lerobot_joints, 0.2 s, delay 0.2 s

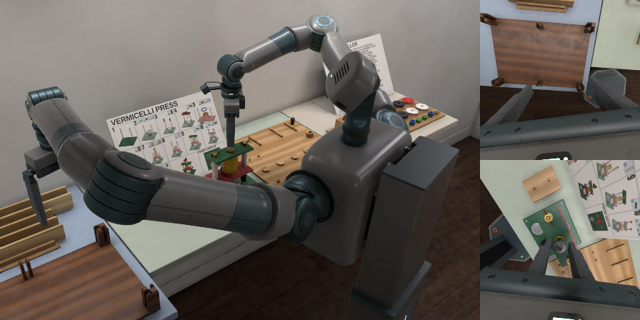R joints 117 30 -110 110 -70 77 29, 548 -119 210, 0 0 -100, 69 -72 0, 38. L joints -16 123 20 97 122 -88 17, 501 520 340, 0 0 -100, 0 -100 0, 128. Torso joints 677. Base. Camera -373 969 1080, 52 -65 -56, -77 -64 3
{"right_j1.pos": 116.7, "right_j2.pos": 30.1, "right_j3.pos": -110.3, "right_j4.pos": 109.7, "right_j5.pos": -70.0, "right_j6.pos": 77.1, "right_j7.pos": 29.4, "right_grip.pos": 29, "left_j1.pos": -15.9, "left_j2.pos": 123.1, "left_j3.pos": 20.5, "left_j4.pos": 97.3, "left_j5.pos": 121.7, "left_j6.pos": -87.5, "left_j7.pos": 17.3, "left_grip.pos": 100, "t1.pos": 676.9, "forward.pos": 0.0, "left.pos": 0.0, "turn_left.pos": 0.0}

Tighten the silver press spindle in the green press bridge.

{"right_j1.pos": 115.3, "right_j2.pos": 30.5, "right_j3.pos": -108.4, "right_j4.pos": 109.7, "right_j5.pos": -70.9, "right_j6.pos": 78.4, "right_j7.pos": 16.8, "right_grip.pos": 11, "left_j1.pos": -15.9, "left_j2.pos": 123.1, "left_j3.pos": 20.5, "left_j4.pos": 97.3, "left_j5.pos": 121.7, "left_j6.pos": -87.5, "left_j7.pos": 17.2, "left_grip.pos": 100, "t1.pos": 676.9, "forward.pos": 0.0, "left.pos": 0.0, "turn_left.pos": 0.0}
